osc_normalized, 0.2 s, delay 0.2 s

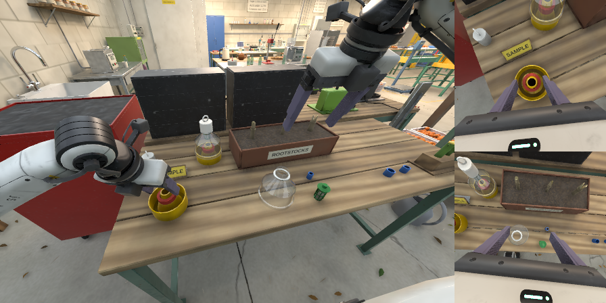R 423 -332 260, 32 -7 -94, -16 -99 2, 109. L 476 69 81, 38 -15 -91, -37 -93 1, 68. Camera 152 -26 440, 75 -24 -61, -30 -95 0

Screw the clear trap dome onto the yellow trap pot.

[-0.019, 0.082, -0.131, -0.030, 0.112, 0.303, -0.14, 0.026, 0.257, 0.092, -0.002, -0.005, 0.143, -0.06]
